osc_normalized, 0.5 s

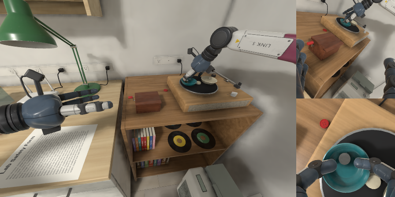R 830 -298 105, 39 22 -90, 56 -83 4, 25, tips 0 -22 129, 23 97 134, 0 20 131, -23 96 134. L 596 103 177, 47 -86 -19, -78 -50 38, 126, tips 0 76 145, 23 -74 147, 0 -74 147, -23 -74 147. Camera 342 -11 370, 78 -10 -62, -13 -99 0

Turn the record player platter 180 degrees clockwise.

[-0.001, 0.001, 0.207, 0.000, 0.000, 0.000, 0.00, 0.000, -0.127, 0.065, 0.000, 0.013, -0.015, 0.000, 0.149, 0.082, 0.000, 0.023, -0.019, 0.000, 0.000, 0.000, 0.000, 0.000, 0.000, -1.00, 0.000, 0.000, 0.000, 0.000, 0.000, 0.000, 0.000, 0.000, 0.000, 0.000, 0.000, 0.000]
